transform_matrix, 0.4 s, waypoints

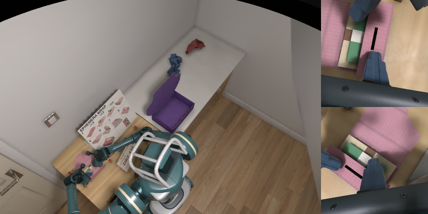R 476 220 857, 34 41 -85, 79 -61 3, 0. L 428 285 848, 6 -49 -87, -99 -12 0, 0. Base. Camera -175 247 2461, 34 -37 -86, -71 -70 2
right matrix: 0.502 0.795 0.341 0.476 0.681 -0.606 0.411 0.220 0.533 0.026 -0.846 0.857; gripper: 0.000
left matrix: 0.102 -0.993 0.058 0.428 -0.861 -0.118 -0.495 0.285 0.498 0.001 -0.867 0.848; gripper: 0.000
base: 0.000 0.000 0.000

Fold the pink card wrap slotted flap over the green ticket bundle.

right matrix: 0.325 0.917 0.229 0.460 0.779 -0.397 0.485 0.216 0.536 0.021 -0.844 0.862
left matrix: 0.098 -0.993 0.062 0.427 -0.859 -0.116 -0.499 0.285 0.503 -0.004 -0.864 0.847; gripper: 0.001
